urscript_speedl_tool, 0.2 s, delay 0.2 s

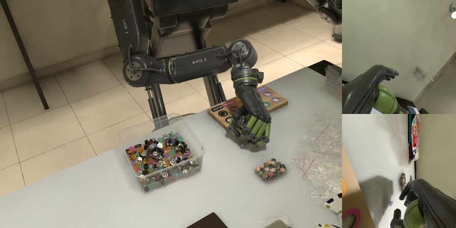R 123 579 591, -51 74 -44, 67 2 -74, 12, tips 17 28 106, 17 66 107, 6 43 74, -10 40 66, -22 39 60. L 294 212 619, -79 11 -60, -57 22 79, 96, tips 15 12 123, 21 -106 124, 4 -106 125, -13 -107 122, -28 -104 102. Camera 602, -5 62 78, 100 9 0

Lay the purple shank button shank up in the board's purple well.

speedl(in_tool([-0.001, -0.001, 0.001, -0.01, 0.01, 0.05]), a=5) # right
rq_move(223) # right
set_thumb([0.000, 0.000, 0.000]) # right
set_index([0.000, 0.000, 0.000]) # right
set_middle([0.000, 0.000, 0.000]) # right
set_ring([0.000, 0.000, 0.000]) # right
set_little([0.000, 0.000, 0.000]) # right
speedl(in_tool([0.000, 0.000, 0.000, 0.00, 0.00, 0.00]), a=5) # left
rq_move(0) # left
set_thumb([0.000, 0.000, 0.000]) # left
set_index([0.000, 0.000, 0.000]) # left
set_middle([0.000, 0.000, 0.000]) # left
set_ring([0.000, 0.000, 0.000]) # left
set_little([0.000, 0.000, 0.000]) # left
